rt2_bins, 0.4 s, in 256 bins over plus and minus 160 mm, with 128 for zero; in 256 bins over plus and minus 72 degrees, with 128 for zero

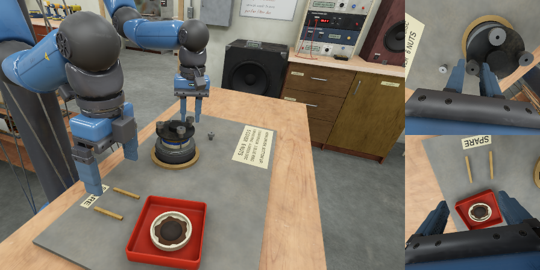R 451 -386 1005, 0 0 -100, 15 99 0, 94. L 530 -98 989, 0 0 -100, -97 -25 0, 30. Base. Camera 655 -673 1287, -12 84 -52, 98 18 7

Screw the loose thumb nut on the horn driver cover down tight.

0 128 128 128 128 128 128 0 128 128 128 128 128 175 254 128 128 128
